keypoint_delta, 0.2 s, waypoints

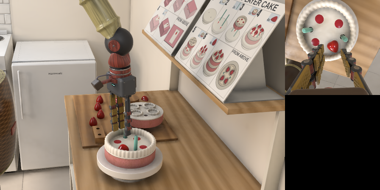R -40 545 1049, 6 100 3, 59 -1 -80, 39. Base. Camera 1611, 2 38 92, 100 -4 0

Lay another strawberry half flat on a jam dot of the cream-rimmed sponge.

R492489628504500514485503483 B500500500
